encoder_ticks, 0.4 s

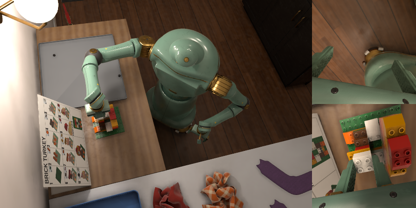R joints 125 37 -83 80 -133 136 127, 628 -236 923, 0 0 -100, -73 69 0, 30. L joints -13 38 -12 129 53 -101 62, 286 292 495, 1 0 -100, -1 -100 0, 110. Torso joints 107. Base. Camera 962 141 2122, -41 -12 -90, -48 87 11
3473,2473,1107,2959,535,3593,3494,30,1905,2484,1910,3518,2653,902,2755,110,107,0,0,2048

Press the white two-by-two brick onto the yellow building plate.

3465,2475,1109,2961,534,3587,3498,0,1905,2484,1910,3518,2653,902,2755,110,107,0,0,2048
